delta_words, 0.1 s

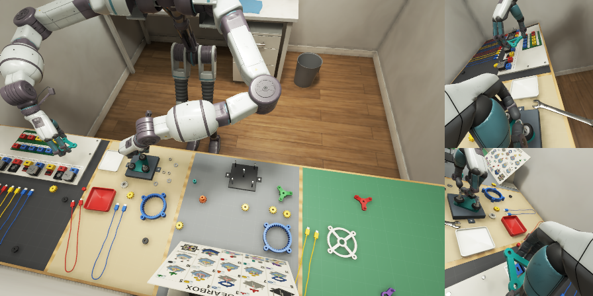R -747 846 559, 0 100 0, 46 0 -89, 68, tips 21 13 153, 30 100 155, 6 101 155. L -418 895 527, 0 98 18, 98 -4 20, 0, tips 24 -42 133, 27 -70 135, 9 -55 79. Base. Camera 984, -4 85 52, 100 4 0

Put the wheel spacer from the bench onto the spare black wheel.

R right 0 close 15t501520498i499487499m500494499 L right 0 tipaway 1 close 1t501494498i501506497m500500500 B500500500
